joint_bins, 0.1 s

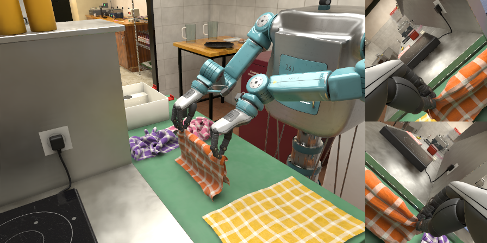R joints 40 14 -36 104 4 -86 37, 564 -119 152, 17 -1 -99, 99 0 17, 0, tips 14 38 125, 21 51 125, 4 51 126. L joints 91 28 -104 101 34 -69 91, 564 88 154, 17 0 -99, -99 0 -17, 0, tips 14 -39 125, 22 -52 126, 3 -51 125. Torso joints 352. Base. Camera 1006 643 601, -45 -78 -44, -86 51 -3

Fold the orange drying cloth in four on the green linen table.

124 129 127 131 126 128 129 0 128 128 128 128 128 128 128 128 128 125 129 127 131 125 126 131 0 128 128 128 128 128 128 128 128 128 128 128 128 128
